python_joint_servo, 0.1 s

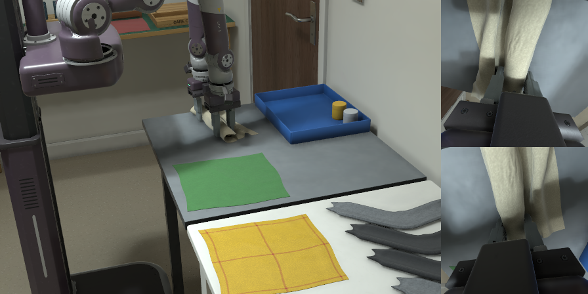R joints -21 82 -20 111 -1 7 -77, 420 -51 17, 1 0 -100, 99 15 1, 34. L joints -17 73 -6 112 -19 0 -46, 400 88 16, 1 0 -100, -99 -15 -1, 37. Torso joints 814. Base. Camera 21 -1671 766, 21 88 -43, 97 -25 -5
right.servo_j([-0.367, 1.426, -0.356, 1.944, -0.011, 0.120, -1.339])
right.gripper.move(0.034)
left.servo_j([-0.289, 1.281, -0.102, 1.950, -0.324, -0.001, -0.811])
left.gripper.move(0.037)
torso.move(0.814)
base.move(0.000, 0.000, 0.000)

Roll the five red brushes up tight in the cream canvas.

right.servo_j([-0.366, 1.418, -0.359, 1.941, -0.003, 0.144, -1.357])
right.gripper.move(0.033)
left.servo_j([-0.288, 1.286, -0.138, 1.977, -0.313, 0.004, -0.823])
left.gripper.move(0.036)
